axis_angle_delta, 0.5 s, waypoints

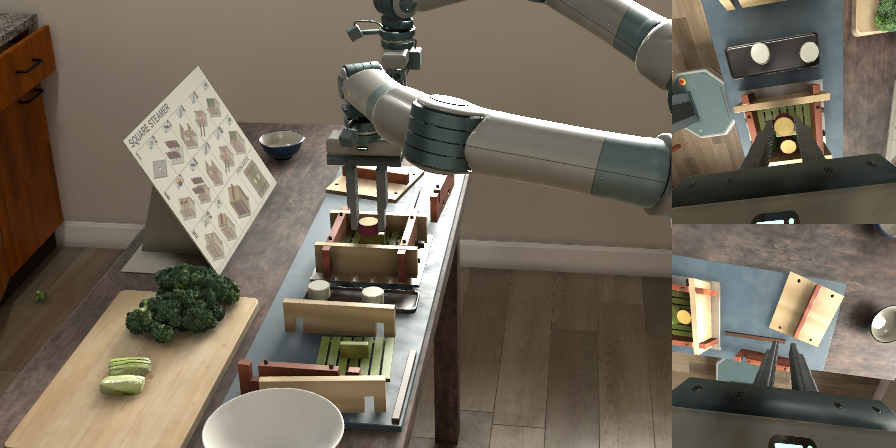R 646 -286 164, 0 0 -100, 0 -100 0, 20. L 654 32 103, 0 0 -100, 100 1 0, 36. Base. Camera 303 1793 976, 20 -88 -44, -98 -20 -5

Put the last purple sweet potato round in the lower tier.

right position: 0.0 0.0 0.0
left position: 0.0 0.1 -1.6; rotation: 0.99 -0.10 -0.05 0.6; gripper: 3.3
base: 0.0 0.0 0.0
